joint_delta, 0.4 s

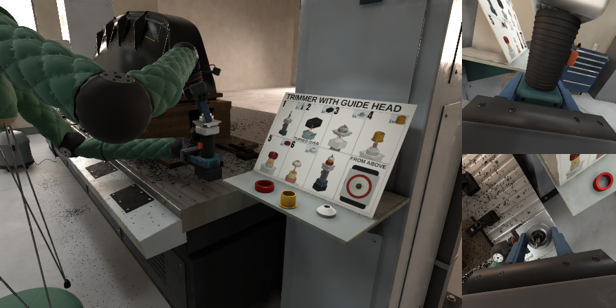R joints 33 67 -33 125 -123 95 68, 657 -440 286, 29 -13 -95, -41 -91 0, 47. L joints 31 -6 -55 73 -75 40 -82, 657 -455 128, -7 -100 0, -100 7 0, 64. Torso joints 772. Base. Camera 43 -1217 461, 65 69 -30, 73 -69 0

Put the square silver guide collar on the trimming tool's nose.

R493499497499492493501490 L500500500501500500501490 B500500500
